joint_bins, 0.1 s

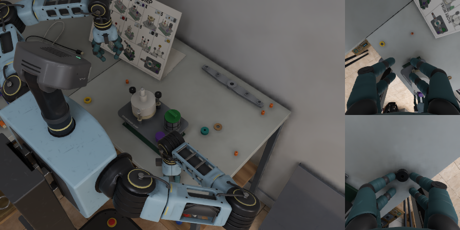R joints 65 52 -98 132 -121 80 40, 301 -141 15, 0 0 -100, -72 -69 0, 28, tips 18 -22 131, 19 22 131, -19 22 131, -19 -22 131. L joints 118 68 -105 115 -76 96 13, 417 281 260, 0 0 -100, 83 -55 0, 30, tips 18 23 131, 19 -23 131, -19 -23 131, -19 23 131. Torso joints 749. Base. Camera -145 -567 1230, 43 41 -81, 68 -73 0

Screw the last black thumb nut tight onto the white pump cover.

128 128 128 128 128 128 128 13 128 130 128 128 125 127 128 125 127 128 131 127 128 128 128 128 128 128 128 67 128 128 128 128 128 128 128 128 128 128 128 128 128 128 128 128
